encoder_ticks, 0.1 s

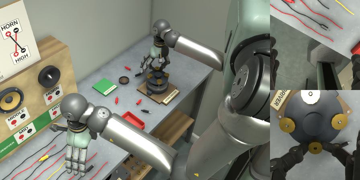R joints -11 0 21 111 18 -101 -58, 360 -391 114, 0 -1 -100, 94 33 0, 20, tips 0 -20 145, 23 83 144, 0 18 146, -23 77 145. L joints 10 3 -10 104 11 -114 90, 501 194 201, 0 0 -100, 0 -100 0, 126, tips 0 76 145, 23 -74 147, 0 -74 147, -23 -74 147. Torso joints 922. Base. Camera 226 616 1001, 17 -67 -72, -97 -25 1
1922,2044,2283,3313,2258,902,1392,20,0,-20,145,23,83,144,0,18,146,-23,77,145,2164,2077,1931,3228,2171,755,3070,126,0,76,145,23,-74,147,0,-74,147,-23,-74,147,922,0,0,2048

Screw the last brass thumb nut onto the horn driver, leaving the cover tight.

1923,2041,2286,3305,2257,911,1389,5,0,-9,141,23,87,140,0,3,140,-23,77,145,2164,2077,1931,3228,2171,755,3070,126,0,76,145,23,-74,147,0,-74,147,-23,-74,147,922,0,0,2048
